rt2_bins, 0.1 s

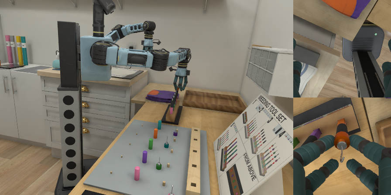R 563 -37 146, 0 0 -100, 73 68 0, 15, tips 19 -15 131, 19 16 131, -19 14 130, -19 -13 130. L 393 225 299, 0 0 -100, 0 -100 0, 112, tips 19 66 131, 19 -66 131, -19 -66 131, -19 66 131. Base. Camera 66 -1250 466, 22 93 -29, 98 -21 6

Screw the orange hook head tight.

0 126 127 128 128 128 86 255 128 128 128 128 128 128 128 128 128 128 128 128 128 128 128 128 128 128 0 128 128 128 128 128 128 128 128 128 128 128 128 128 128 128
